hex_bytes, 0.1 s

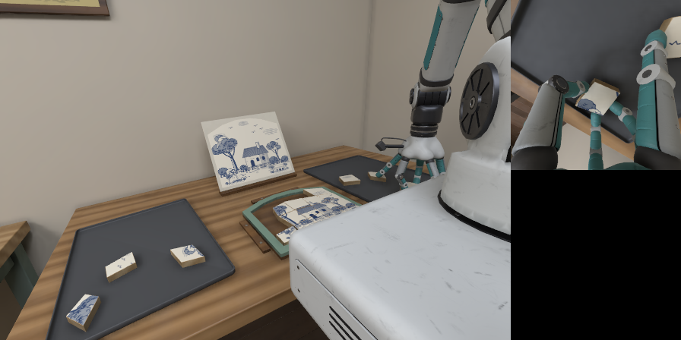R 436 315 630, 0 100 0, 97 0 26, 46, tips 0 -30 146, 102 -33 138, 18 25 146, -18 25 146, -107 -35 134. Base. Camera 341, -3 34 94, 100 9 0

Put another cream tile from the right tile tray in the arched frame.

8017CF78C8027FC81DCE28008008007F181280F80080080080080080081080580D800800800
